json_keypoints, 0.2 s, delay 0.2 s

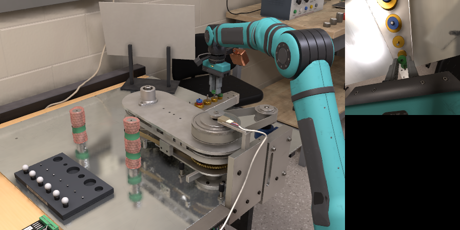R 101 -869 100, 0 0 -100, 43 -90 0, 22. Base. Camera 638 534 730, -22 -87 -45, -97 25 0
{"arm": {"points": [101.3, -868.9, 220.2, 92.3, -849.8, 100.2, 110.4, -888.0, 100.2]}, "base": [0.0, 0.0, 0.000]}

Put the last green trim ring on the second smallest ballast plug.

{"arm": {"points": [101.5, -868.5, 208.2, 97.2, -859.3, 88.2, 105.7, -877.4, 88.2]}, "base": [0.1, 0.1, 0.000]}
